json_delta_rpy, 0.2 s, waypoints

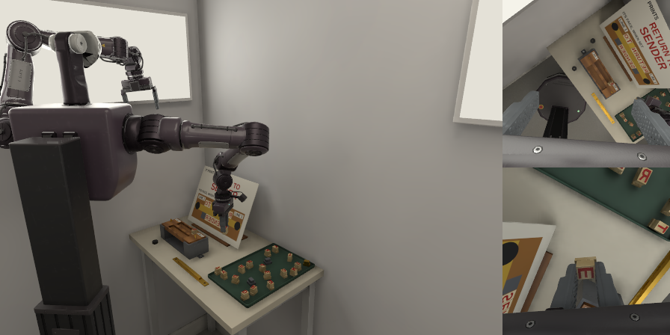R 320 -390 133, 0 0 -100, -97 23 0, 19. L 452 -44 612, 13 -9 -99, 9 -99 10, 110. Base. Camera -885 -577 738, 96 6 -28, 6 -100 -1

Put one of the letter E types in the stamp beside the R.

{"right": {"position": {"x": 29.8, "y": 62.4, "z": 0.1}, "rotation": {"roll": 0.0, "pitch": 0.1, "yaw": -12.5}, "grip": 0.10}, "left": {"position": {"x": -0.7, "y": 0.7, "z": 0.5}, "rotation": {"roll": 0.0, "pitch": -0.1, "yaw": 0.0}}}
